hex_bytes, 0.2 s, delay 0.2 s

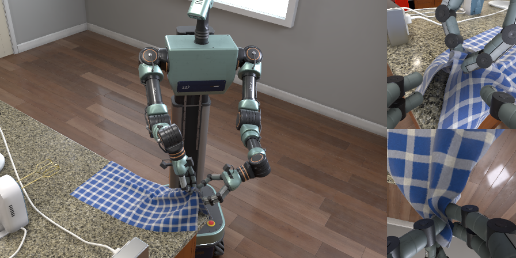R 46 1022 1103, 36 93 -11, 23 3 97, 0, tips 0 -14 145, 12 1 146, -12 5 147. L 97 1037 1098, -88 40 -26, -29 0 96, 61, tips 0 40 145, 12 -39 147, -12 -38 147. Camera 2061, 3 56 83, 100 -6 0

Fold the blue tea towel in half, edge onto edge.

800800800800800800FFF8008008008008008008008008007FA7F08AA7D782780F830800800800800800800800800800
